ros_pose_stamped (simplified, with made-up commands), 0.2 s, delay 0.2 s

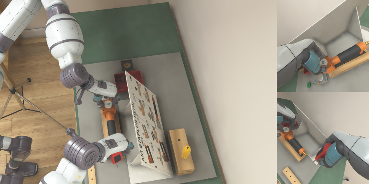R 732 -127 271, 0 1 -100, 84 54 1, 35, tips 22 29 153, 29 84 155, 6 84 154. L 673 144 159, 0 0 -100, -97 -22 0, 16, tips 21 -34 153, 23 -85 154, 9 -56 78. Base. Camera 816 -545 1465, -1 50 -87, 100 4 2
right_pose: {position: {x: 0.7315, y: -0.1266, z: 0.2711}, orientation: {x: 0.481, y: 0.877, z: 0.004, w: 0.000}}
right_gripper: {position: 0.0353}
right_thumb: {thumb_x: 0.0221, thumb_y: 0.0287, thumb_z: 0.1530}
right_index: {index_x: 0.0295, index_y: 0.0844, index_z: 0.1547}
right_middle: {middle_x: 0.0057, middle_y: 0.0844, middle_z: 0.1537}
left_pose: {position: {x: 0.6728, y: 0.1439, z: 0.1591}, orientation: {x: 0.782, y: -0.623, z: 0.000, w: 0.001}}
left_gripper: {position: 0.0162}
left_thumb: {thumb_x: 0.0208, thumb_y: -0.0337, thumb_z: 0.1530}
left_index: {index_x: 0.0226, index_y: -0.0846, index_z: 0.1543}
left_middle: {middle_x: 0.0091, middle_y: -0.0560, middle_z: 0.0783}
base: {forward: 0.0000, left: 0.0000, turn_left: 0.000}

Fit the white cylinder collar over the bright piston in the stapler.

right_pose: {position: {x: 0.7315, y: -0.1267, z: 0.2720}, orientation: {x: 0.481, y: 0.877, z: 0.004, w: 0.000}}
right_gripper: {position: 0.0202}
right_thumb: {thumb_x: 0.0239, thumb_y: 0.0665, thumb_z: 0.1401}
right_index: {index_x: 0.0285, index_y: 0.0612, index_z: 0.1474}
right_middle: {middle_x: 0.0067, middle_y: 0.0698, middle_z: 0.1479}
left_pose: {position: {x: 0.6726, y: 0.1449, z: 0.1558}, orientation: {x: 0.782, y: -0.623, z: 0.000, w: 0.002}}
left_gripper: {position: 0.0011}
left_thumb: {thumb_x: 0.0222, thumb_y: -0.0416, thumb_z: 0.1515}
left_index: {index_x: 0.0236, index_y: -0.0758, index_z: 0.1525}
left_middle: {middle_x: 0.0091, middle_y: -0.0560, middle_z: 0.0782}
base: {forward: 0.0001, left: 0.0000, turn_left: 0.000}
